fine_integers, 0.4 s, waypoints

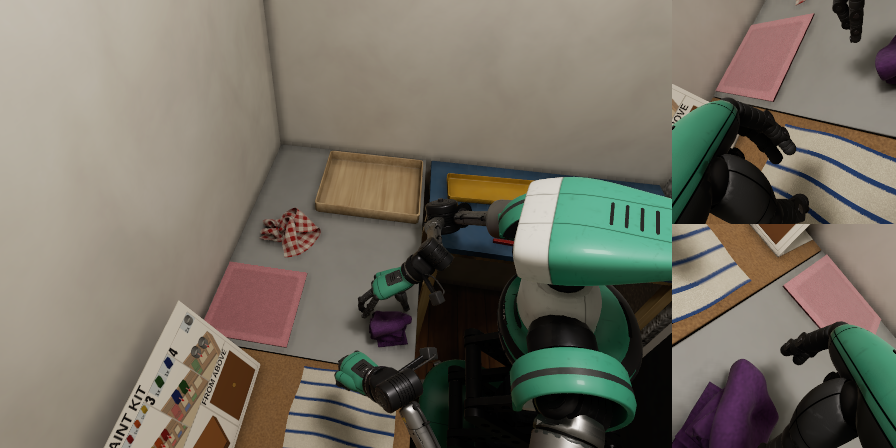R 408 -24 907, 0 0 -100, 96 29 0, 96, tips 15 -9 124, 24 102 126, 6 102 126, -10 40 66, -22 39 59. L 439 195 948, 0 -1 -100, -77 64 -1, 36, tips 15 -21 124, 24 -73 125, 6 -73 125, -10 -40 66, -21 -39 59. Base. Camera 415 575 1861, 14 -67 -73, -98 -20 0
40848,-2407,90711,-18660,-25216,33,9558,1481,-870,12409,2392,10206,12556,633,10170,12563,-974,4035,6572,-2154,3922,5936,43908,19512,94842,13292,-28424,167,3622,1494,-2147,12443,2367,-7271,12533,612,-7267,12522,-984,-4021,6598,-2094,-3937,5931,0,0,0

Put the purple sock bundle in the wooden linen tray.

40131,-2027,87305,-18660,-25212,35,9600,1481,-1070,12309,2392,10506,12456,633,10470,12463,-975,4036,6586,-2125,3926,5901,43910,19503,94845,13292,-28423,166,3613,1489,-2171,12438,2363,-7264,12535,615,-7342,12525,-992,-4048,6657,-2065,-3938,5936,17,-4,0
